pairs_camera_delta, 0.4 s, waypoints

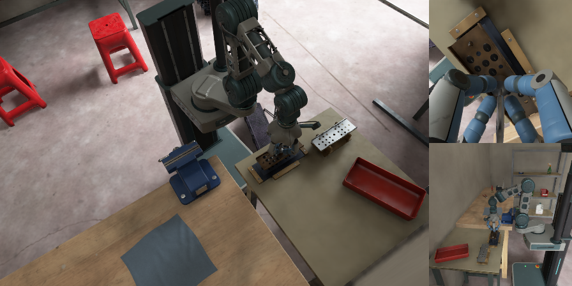R 240 15 1022, 10 51 85, -74 61 -28, 22, tips 0 -20 157, 20 0 157, 0 20 157, -21 0 157. Base. Camera 1874, -10 -52 -85

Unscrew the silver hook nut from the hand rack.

position x=+0 y=+0 z=+0 rotation rx=+4.7 ry=+26.2 rz=+43.4 grip=-11 thumb thumb_x=+0 thumb_y=+6 thumb_z=+0 index index_x=-5 index_y=+0 index_z=+0 middle middle_x=+0 middle_y=-7 middle_z=+0 ring ring_x=+7 ring_y=+0 ring_z=+0
